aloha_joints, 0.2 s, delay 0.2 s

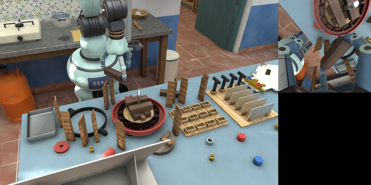R joints -5 -1 124 0 50 66, 341 32 209, 0 1 -100, 48 -88 -1, 103, tips 0 -57 148, 55 26 146, -55 26 147. Torso joints 280. Base. Camera 1129 -180 687, -75 29 -59, 36 93 1
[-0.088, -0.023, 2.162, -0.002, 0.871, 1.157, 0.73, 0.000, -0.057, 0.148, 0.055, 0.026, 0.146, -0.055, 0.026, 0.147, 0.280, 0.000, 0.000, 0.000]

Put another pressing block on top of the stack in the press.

[-0.159, 0.248, 1.880, -0.021, 0.878, 1.615, 0.62, 0.000, -0.057, 0.148, 0.040, 0.023, 0.147, -0.040, 0.023, 0.147, 0.280, 0.000, 0.000, 0.000]
